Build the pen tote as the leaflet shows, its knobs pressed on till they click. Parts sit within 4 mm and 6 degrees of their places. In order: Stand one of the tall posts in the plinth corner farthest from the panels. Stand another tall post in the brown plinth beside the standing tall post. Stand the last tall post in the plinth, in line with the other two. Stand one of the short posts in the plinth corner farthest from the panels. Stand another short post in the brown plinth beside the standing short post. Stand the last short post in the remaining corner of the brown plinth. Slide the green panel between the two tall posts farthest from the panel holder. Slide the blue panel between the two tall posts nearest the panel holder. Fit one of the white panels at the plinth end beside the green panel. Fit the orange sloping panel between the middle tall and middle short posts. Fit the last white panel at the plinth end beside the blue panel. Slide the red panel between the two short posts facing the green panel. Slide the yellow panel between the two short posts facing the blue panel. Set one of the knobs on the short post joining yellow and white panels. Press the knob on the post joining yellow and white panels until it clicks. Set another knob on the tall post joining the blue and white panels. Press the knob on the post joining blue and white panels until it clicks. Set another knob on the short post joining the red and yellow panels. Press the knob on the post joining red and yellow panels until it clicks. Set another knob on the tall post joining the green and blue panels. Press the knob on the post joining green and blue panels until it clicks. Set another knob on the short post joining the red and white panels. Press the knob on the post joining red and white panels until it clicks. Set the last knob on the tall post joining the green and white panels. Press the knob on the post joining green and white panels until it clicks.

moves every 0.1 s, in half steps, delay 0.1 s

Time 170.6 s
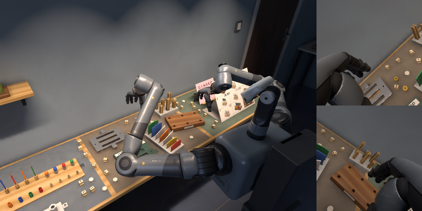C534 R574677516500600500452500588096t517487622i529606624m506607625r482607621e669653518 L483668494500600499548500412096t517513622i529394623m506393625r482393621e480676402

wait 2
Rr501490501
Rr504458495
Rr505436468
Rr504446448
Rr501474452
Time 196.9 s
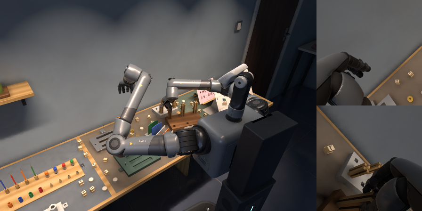C534 R529719566530594516456499590016t516529623i525563624m506561625r486542556e615667545 L468668520500600500548500412096t517513622i529394623m506393625r482393621e466676428

R500496500t500498500i500502500m500502500
R501490499t500498500i500502500m500502500
R500486500t500496500i500505500m500506500r500500501
R500484500t500491500i501510500m500512500r500499505
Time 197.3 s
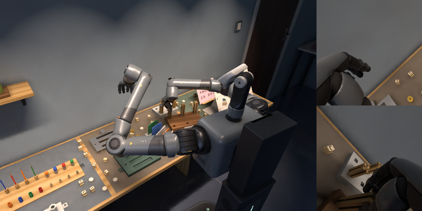C534 R529718565530594516456499590021t516527623i525565624m506563625r486542556e615666545 L468668520500600499548499412096t517513622i529394623m506393625r482393621e466676428

R500472500m500511500r500497506
R501458504m500508500r500498507
R507452524500496500500i500503500r500499506
R514456548500492500500
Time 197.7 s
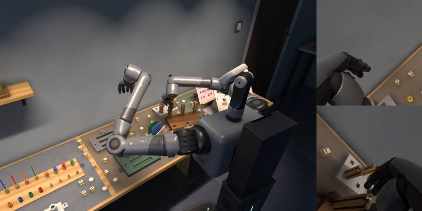C534 R529713566530594516456499590040t516518623i526575624m506575625r487540562e616663546 L468668520500600499548499412096t517513622i529394623m506393625r482393621e466676428

R524482572499488499500e538498507
R527510586499484499500
R529528592500480500500
R528530591500480500500
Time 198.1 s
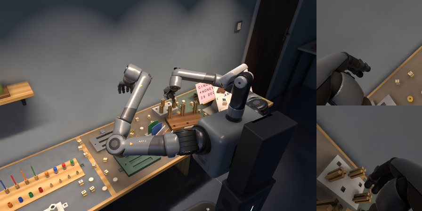C534 R533708579529594518448500586042t516518623i526576624m506576625r487540566e622662547 L468668520500600500548500412096t517513622i529394623m506393625r482393621e466676428

R525536582500482500500
R521540569500486500500
R515538544500492500500
R508532523
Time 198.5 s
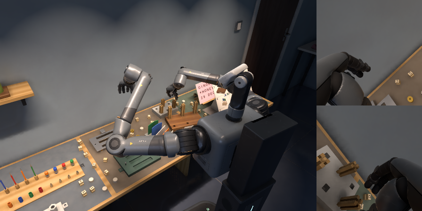C534 R539715597527594521438501578042t516518623i526576624m506576625r487540566e628665547 L468668520500600500548500412096t517513622i529394623m506393625r482393621e466676428

hold
R500504500
hold
hold
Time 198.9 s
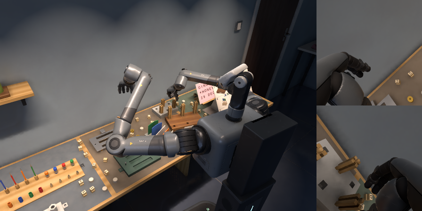C534 R540720600527594521437501577042t516518623i526576624m506576625r487540566e628667547 L468668520500600499548499412096t517513622i529394623m506393625r482393621e466676428

R500510500t501503500i500498500m500497500
R499520499501500501500t501506500i500496500m500495500
R499532499m500495500
R500536500i500496500m500495500
